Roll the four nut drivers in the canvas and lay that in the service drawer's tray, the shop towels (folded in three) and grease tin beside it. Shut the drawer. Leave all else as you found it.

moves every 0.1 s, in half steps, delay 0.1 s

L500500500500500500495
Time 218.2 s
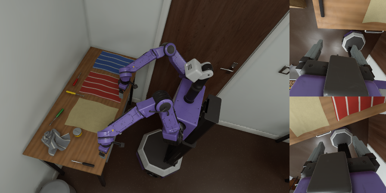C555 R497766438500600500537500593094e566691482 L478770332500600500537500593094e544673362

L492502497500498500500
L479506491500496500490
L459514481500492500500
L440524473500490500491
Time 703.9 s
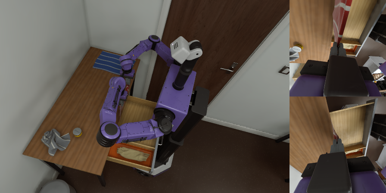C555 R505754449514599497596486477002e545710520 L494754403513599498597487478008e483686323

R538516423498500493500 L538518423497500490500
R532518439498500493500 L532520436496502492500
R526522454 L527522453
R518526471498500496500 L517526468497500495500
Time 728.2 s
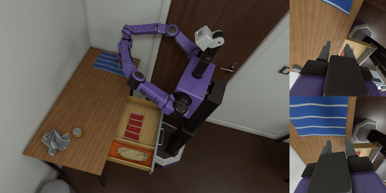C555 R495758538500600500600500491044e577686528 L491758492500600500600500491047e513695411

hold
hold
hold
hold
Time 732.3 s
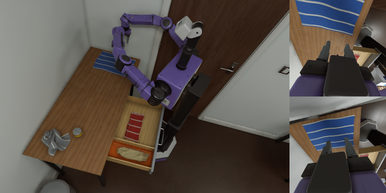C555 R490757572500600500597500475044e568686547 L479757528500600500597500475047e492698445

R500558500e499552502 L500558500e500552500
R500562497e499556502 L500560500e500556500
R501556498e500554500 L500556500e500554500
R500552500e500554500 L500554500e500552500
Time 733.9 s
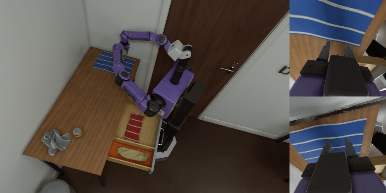C555 R490795572500600500597500475044e568724547 L479795528500600500597500475047e492736445

R500550500e500550500 L500550500e500550500
R500550500e500550500 L500550500e500550500
R501548498e500550500 L500548500e500548500
R500542500e501548498 L500542500e500548500
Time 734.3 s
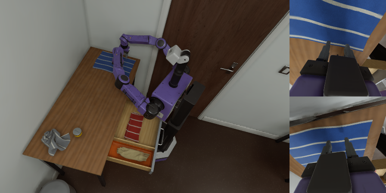C555 R490805572500600500597500475044e568733547 L478805528500600500597500475047e492745445

R500530500e501540498 L500532500e500540500
R500518500e501526498 L500518500e500526500
hold
L501502498
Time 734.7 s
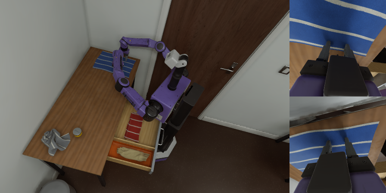C555 R490811572500600500597500475044e568741547 L478811528500600500597500475047e492752445

hold
hold
hold
hold
hold
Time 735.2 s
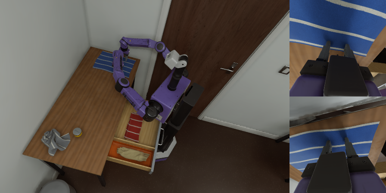C555 R490811572500600500597500475044e568741547 L479811528500600500597500475047e492752445

R500504500 L500504500
R500506500 L500506500
R500508500 L500508500
R500508500 L500508500
R501508498 L500508500
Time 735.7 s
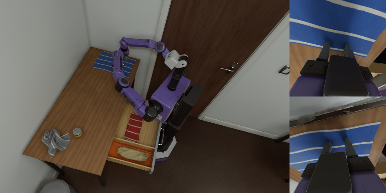C555 R490812572500600500597500475044e568741547 L478812528500600500597500475047e492753445

R501508498 L500508500500500500497
hold
R500508500498500499497 L500508500498500499496
hold
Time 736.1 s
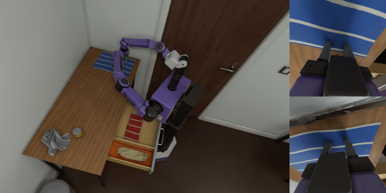C555 R490812572500600500597500475042e568741547 L479812528500600500597500475042e492753445

L500508500500500500497
hold
hold
hold
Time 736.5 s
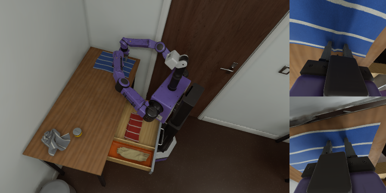C555 R490812572500600500597500475041e568742547 L479812528500600500597500475038e492753445

hold
hold
L499508502498500499503
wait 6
R499510502
hold
R499508502
hold
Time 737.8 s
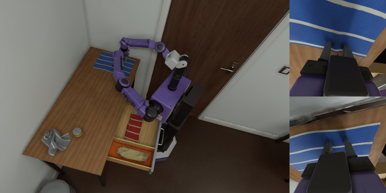C555 R490812572500600500597500475041e568742547 L479812528500600500597500475041e493753445

hold
R500508500500500500500
hold
R499510502
hold
R499508502
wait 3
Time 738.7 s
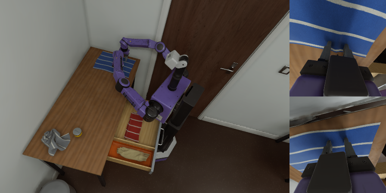C555 R490812572500600500597500475041e568742547 L479812528500600500597500475041e493753445

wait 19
R499510502
hold
R499508502
R499508502500500500495 L497508500501500498495
hold
L498510499500500500497
L500508500500500500490
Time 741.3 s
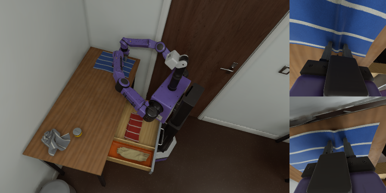C555 R490812572500600500597500475036e568742547 L479812527500600500597500475034e492753445

hold
L499508502498500499510
hold
hold
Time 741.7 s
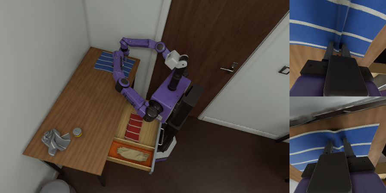C555 R490812572500600500597500475036e568742547 L479812527500600500597500475037e492753445

hold
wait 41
R499508502498500499495 L499510502500500500495
hold
L499508502
